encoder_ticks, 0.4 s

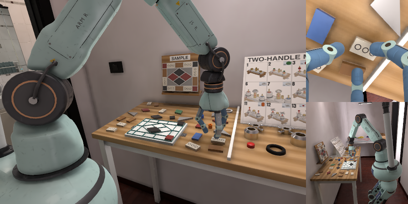R joints 42 30 108 9 36 44, 334 -323 44, 0 -1 -100, -6 -100 1, 40, tips 0 -28 146, 24 14 147, -24 14 147. Torso joints 275. Base. Camera -230 -426 348, 81 49 -30, 49 -87 -11
2530,2386,3282,2148,2458,2551,40,0,-28,146,24,14,147,-24,14,147,275,0,0,2048

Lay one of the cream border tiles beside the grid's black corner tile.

2534,2405,3271,2157,2446,2504,40,0,-28,146,24,14,146,-24,14,147,275,0,0,2048
